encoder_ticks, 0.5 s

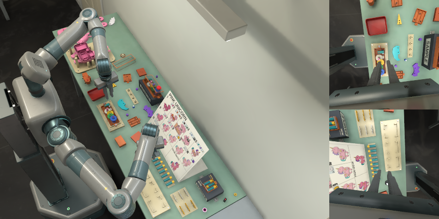R joints 103 79 -93 126 -82 96 -27, 436 -429 967, 0 0 -100, -97 26 0, 24. L joints 106 24 -97 131 101 -81 21, 407 52 959, 1 0 -100, 100 9 1, 21. Torso joints 644. Base. Camera 101 -1072 2421, 31 49 -81, 88 -48 4
3223,2941,992,3483,1114,3146,1739,24,3256,2320,949,3540,3193,1131,2286,21,644,0,0,2048

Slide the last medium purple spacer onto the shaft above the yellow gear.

3222,2942,991,3483,1113,3145,1738,24,3243,2382,915,3329,3183,1107,2278,25,645,0,0,2048
